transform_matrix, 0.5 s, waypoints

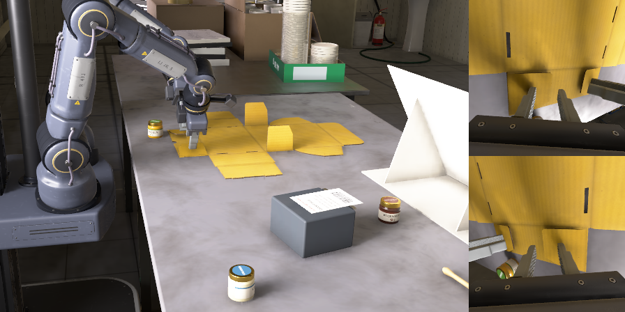R 382 -86 32, 0 50 -87, 0 -87 -50, 35. L 381 38 32, 0 -50 -87, 0 -87 50, 36. Base. Camera 135 -1555 532, 23 91 -35, 97 -23 2
right matrix: 1.000 0.003 -0.002 0.382 0.003 -0.866 0.499 -0.086 0.000 -0.499 -0.866 0.032; gripper: 0.035
left matrix: 1.000 0.002 0.002 0.381 0.002 -0.868 -0.497 0.038 0.001 0.497 -0.868 0.032; gripper: 0.036
base: 0.000 0.000 0.000

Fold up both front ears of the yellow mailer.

right matrix: 0.996 0.013 0.084 0.375 -0.010 -0.963 0.269 -0.105 0.084 -0.268 -0.960 0.059; gripper: 0.030
left matrix: 1.000 -0.003 0.008 0.401 -0.001 -0.957 -0.290 0.074 0.008 0.290 -0.957 0.103
